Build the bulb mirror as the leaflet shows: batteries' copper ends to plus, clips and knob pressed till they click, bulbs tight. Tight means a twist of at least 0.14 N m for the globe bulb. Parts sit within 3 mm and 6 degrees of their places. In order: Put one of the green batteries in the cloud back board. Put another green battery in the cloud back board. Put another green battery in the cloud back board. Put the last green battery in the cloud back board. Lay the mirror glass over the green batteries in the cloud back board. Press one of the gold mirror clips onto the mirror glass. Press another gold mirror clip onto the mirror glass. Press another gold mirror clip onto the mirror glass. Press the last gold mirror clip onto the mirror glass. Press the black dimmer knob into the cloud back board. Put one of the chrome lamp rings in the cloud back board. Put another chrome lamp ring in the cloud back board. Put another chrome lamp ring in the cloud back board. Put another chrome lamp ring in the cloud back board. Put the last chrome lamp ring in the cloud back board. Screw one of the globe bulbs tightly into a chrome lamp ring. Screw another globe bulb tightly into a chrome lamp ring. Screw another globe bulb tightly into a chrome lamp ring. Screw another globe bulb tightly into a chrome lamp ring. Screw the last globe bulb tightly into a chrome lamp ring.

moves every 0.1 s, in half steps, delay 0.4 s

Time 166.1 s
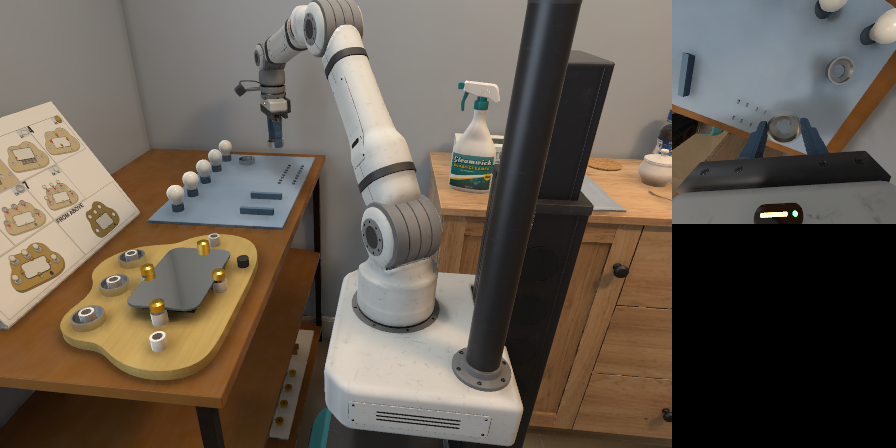C528 R456599559500600501460499592046e499515479

R484500359
R482500360498498501500
R482500360
R482500360
R482498360498498501500
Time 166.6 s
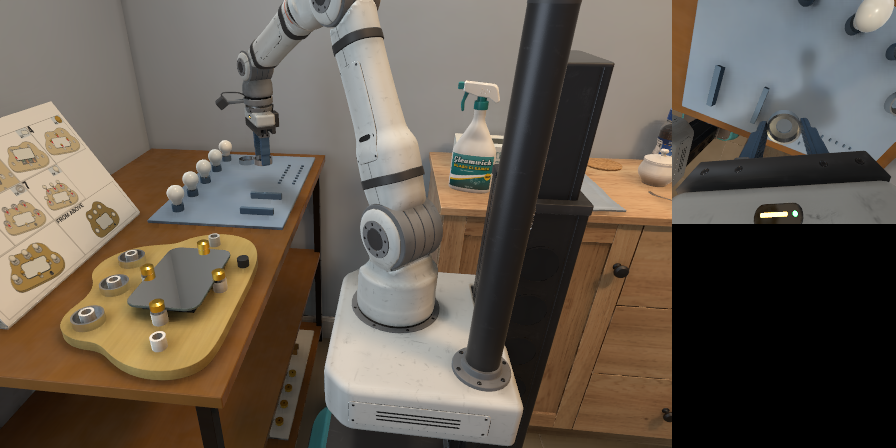C528 R452599523500600501459499591046e504501455

R482500360
R482500360497498499500
R482500360
R481498358
R481498358498498501500
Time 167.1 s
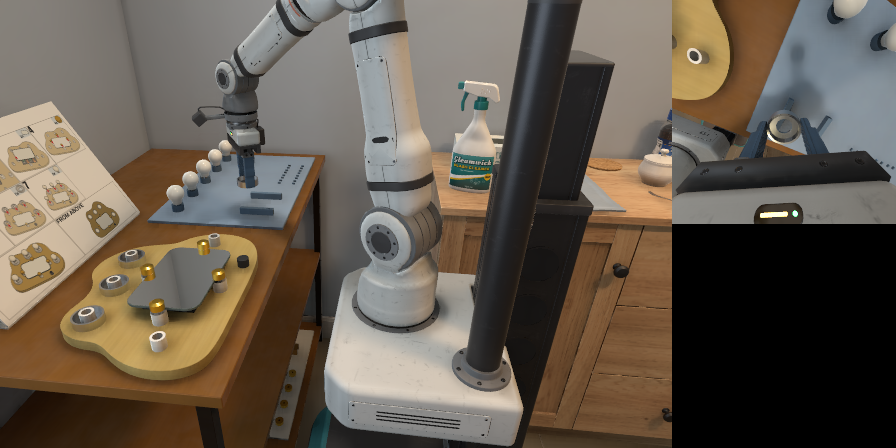C528 R448599487500600501458499591046e513495436

R480500361
R480500361
R482498360
R481498358497498499500
R479498359
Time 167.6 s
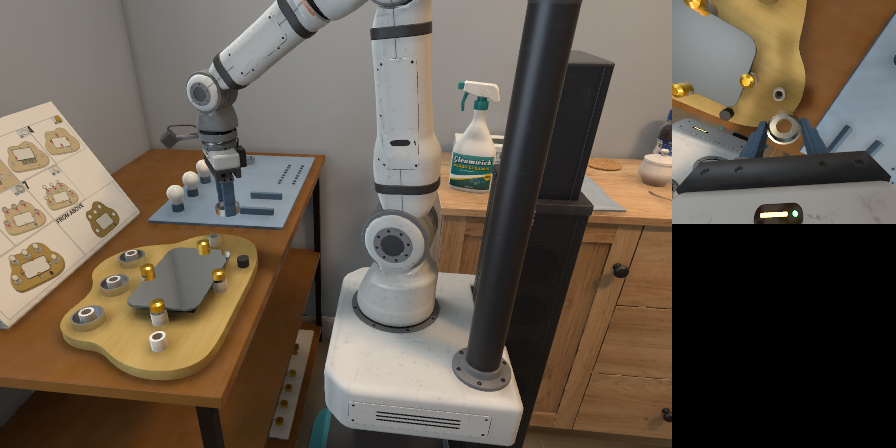C528 R444599452500600501457499590046e522494426

R479500359497498499500
R479498359
R478498357
R478502362498498501500
R482518380
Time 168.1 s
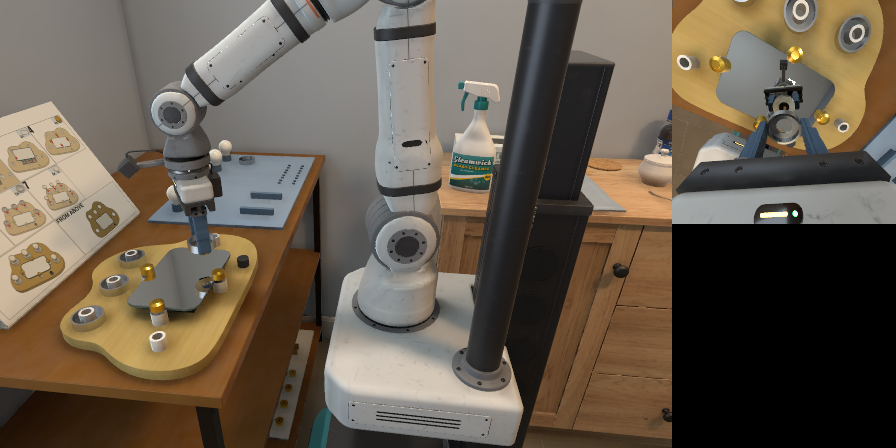C528 R440599416500600501455499590046e521494423

R484536407
R490546446
R495544478
R497528497
hold
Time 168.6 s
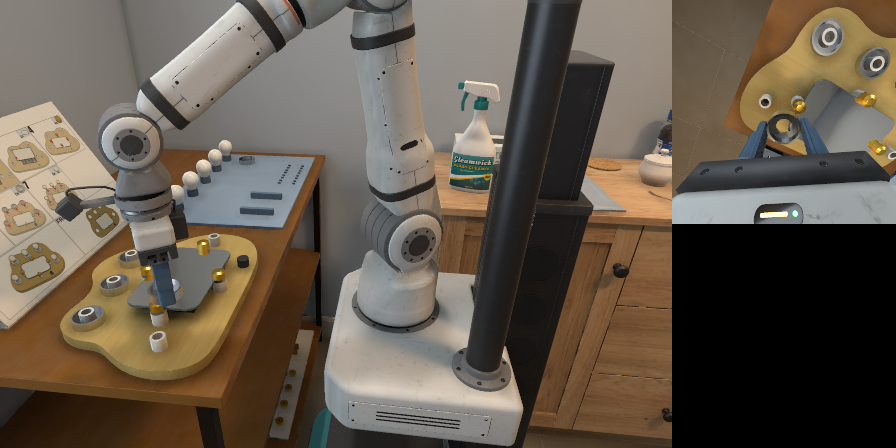C528 R437600382500600501454499589046e511495416

hold
hold
hold
R501502497
R501504497
